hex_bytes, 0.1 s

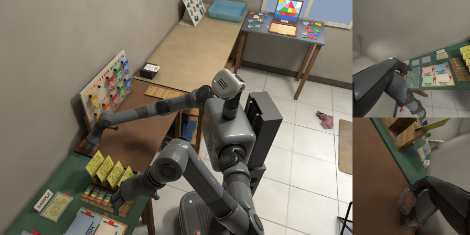R -505 1296 1021, -42 89 16, -36 0 -93, 70, tips 17 3 124, 28 91 125, 6 88 125, -16 90 121. L -110 743 379, 0 100 0, 99 0 15, 96, tips 17 13 122, 29 -106 123, 6 -107 125, -18 -107 121. Base. Camera 2098, 1 71 70, 100 -1 0

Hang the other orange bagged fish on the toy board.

8018008088008008005678018148008008008008007EE8008017F1800800800800800800800000800800800800800800800800800800800800800800800
